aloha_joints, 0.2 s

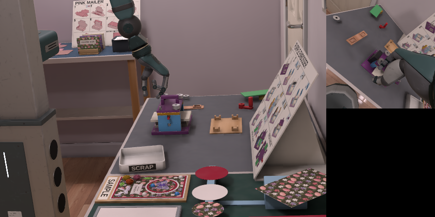R joints 83 40 128 -9 0, 128 -406 105, -3 27 -96, 12 -96 -27, 15, tips 15 24 125, 15 65 125, 7 44 74. Torso joints 755. Base. Camera -1552 -801 591, 93 20 -30, 19 -98 -8
[1.441, 0.698, 2.231, -0.160, 0.003, 0.16, 0.015, 0.024, 0.125, 0.015, 0.065, 0.125, 0.007, 0.044, 0.074, 0.755, 0.000, 0.000, 0.000]

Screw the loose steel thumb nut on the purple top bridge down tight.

[1.403, 0.705, 2.214, -0.151, -0.002, 0.17, 0.015, 0.024, 0.125, 0.015, 0.067, 0.125, 0.007, 0.044, 0.074, 0.755, 0.000, 0.000, 0.001]
